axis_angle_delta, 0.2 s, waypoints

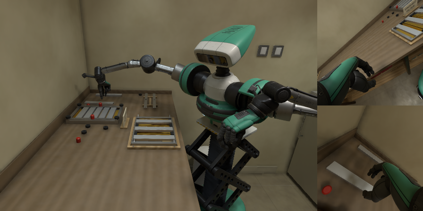R 466 -713 67, 0 1 -100, -54 -84 -1, 47, tips 15 16 125, 23 78 126, 6 78 125, -10 40 66, -22 40 59. L 328 310 194, -1 0 -100, -88 48 1, 16, tips 15 -31 125, 23 -61 126, 7 -62 126, -10 -40 66, -21 -39 59. Base. Camera 847 685 573, -48 -79 -38, -86 51 3

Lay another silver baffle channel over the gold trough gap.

right position: -0.1 0.0 -0.2; rotation: 0.08 -0.79 0.61 0.1; gripper: 4.7; thumb: 0.0 -0.1 0.0; index: 0.0 0.0 0.0; middle: 0.0 0.0 0.0; ring: 0.0 0.0 0.0; little: 0.0 0.0 0.0
left position: 0.0 0.0 0.0; gripper: 1.6; thumb: 0.0 0.0 0.0; middle: 0.0 0.0 0.0; ring: 0.0 0.0 0.0; little: 0.0 0.0 -0.1
base: 0.0 0.0 0.0
